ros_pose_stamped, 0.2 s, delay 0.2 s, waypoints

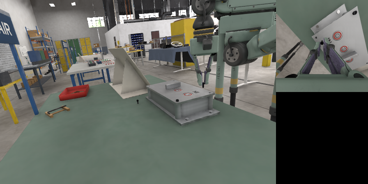R 543 -22 982, 0 0 -100, 58 -82 0, 9. Base. Camera 1070 247 1139, -60 -74 -30, -75 65 -12
pose: {position: {x: 0.5431, y: -0.0216, z: 0.9822}, orientation: {x: 0.953, y: 0.303, z: 0.001, w: 0.001}}
gripper: {position: 0.0087}
base: {forward: 0.0000, left: 0.0000, turn_left: 0.000}

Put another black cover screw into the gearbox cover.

pose: {position: {x: 0.5422, y: -0.0068, z: 0.9803}, orientation: {x: 0.747, y: 0.665, z: 0.002, w: 0.001}}
gripper: {position: 0.0000}
base: {forward: 0.0003, left: -0.0004, turn_left: 0.000}
